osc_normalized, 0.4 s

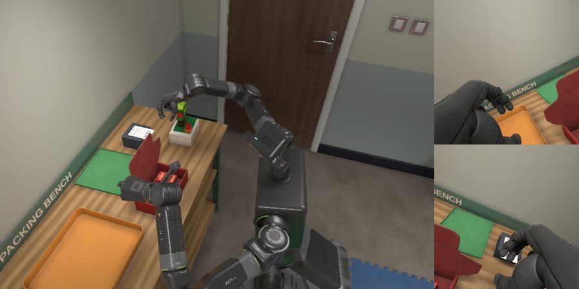R 552 -339 303, 14 21 -97, 96 -27 8, 26, tips 15 26 124, 24 67 125, 6 67 125, -10 40 66, -22 39 60. L 532 133 371, 25 -33 -91, -93 17 -31, 39, tips 15 -19 124, 24 -71 126, 6 -75 125, -10 -40 66, -21 -39 60. Base. Camera 170 804 1311, 9 -70 -70, -99 -15 2

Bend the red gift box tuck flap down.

[0.202, 0.127, -0.408, 0.186, 0.039, -0.282, 0.45, 0.000, 0.000, 0.000, 0.000, 0.000, 0.000, 0.000, 0.000, 0.000, 0.000, 0.000, 0.000, 0.000, 0.000, 0.000, 0.258, -0.523, -0.131, -0.146, -0.018, -0.029, 0.40, 0.000, -0.014, 0.000, 0.000, -0.002, 0.000, 0.006, 0.007, 0.000, 0.000, 0.000, 0.000, 0.000, 0.000, 0.000, 0.000, 0.000, 0.000]
